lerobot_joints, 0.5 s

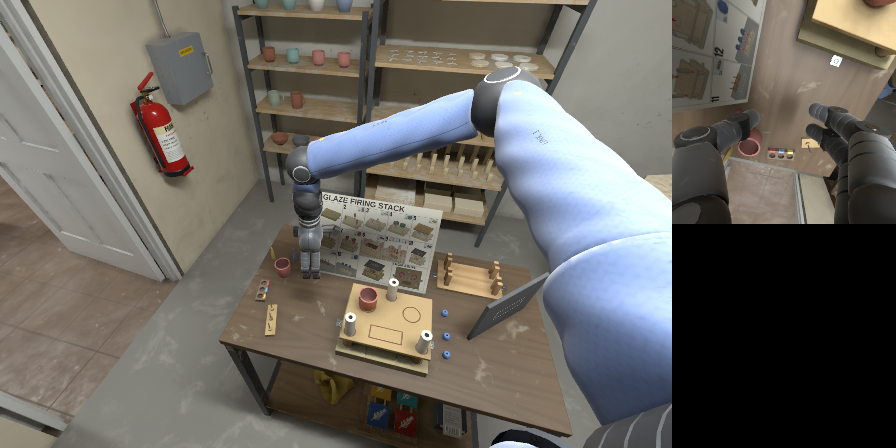R joints 92 27 -115 98 -67 -1 -4, 748 -108 160, -2 0 -100, -96 27 2, 63, tips 0 -44 176, 15 42 178, -15 42 178. Torso joints 904. Base. Camera 139 -26 905, 71 -18 -69, -25 -97 0
{"j1.pos": 92.2, "j2.pos": 26.9, "j3.pos": -114.7, "j4.pos": 98.0, "j5.pos": -66.8, "j6.pos": -0.6, "j7.pos": -3.7, "grip.pos": 41, "thumb_x.pos": 0.0, "thumb_y.pos": -43.7, "thumb_z.pos": 176.4, "index_x.pos": 15.2, "index_y.pos": 41.9, "index_z.pos": 177.8, "middle_x.pos": -15.2, "middle_y.pos": 42.0, "middle_z.pos": 178.1, "t1.pos": 904.2, "forward.pos": 0.0, "left.pos": 0.0, "turn_left.pos": 0.0}

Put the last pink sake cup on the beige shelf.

{"j1.pos": 89.2, "j2.pos": 16.3, "j3.pos": -114.9, "j4.pos": 80.4, "j5.pos": -65.2, "j6.pos": 3.3, "j7.pos": -9.0, "grip.pos": 42, "thumb_x.pos": 0.0, "thumb_y.pos": -43.5, "thumb_z.pos": 176.4, "index_x.pos": 15.2, "index_y.pos": 42.2, "index_z.pos": 177.8, "middle_x.pos": -15.2, "middle_y.pos": 42.4, "middle_z.pos": 178.2, "t1.pos": 905.8, "forward.pos": 0.1, "left.pos": 0.1, "turn_left.pos": 0.0}
